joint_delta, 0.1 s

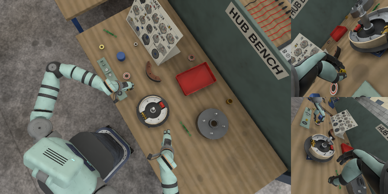R joints 69 91 -45 124 106 -69 44, 479 -249 192, 1 0 -100, 86 50 0, 47, tips 13 9 105, 20 69 105, 5 69 105. L joints 85 59 -74 110 77 -72 78, 551 113 89, 0 1 -100, -94 34 1, 9, tips 14 -29 104, 20 -50 105, 6 -51 105. Torso joints 200. Base. Camera 429 -155 1235, 13 13 -98, 69 -72 0

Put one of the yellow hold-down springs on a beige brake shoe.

R499500500500500501499501t500499500i500500500 L534419498443518476504491t501489496i499506498m500506498 B500500500
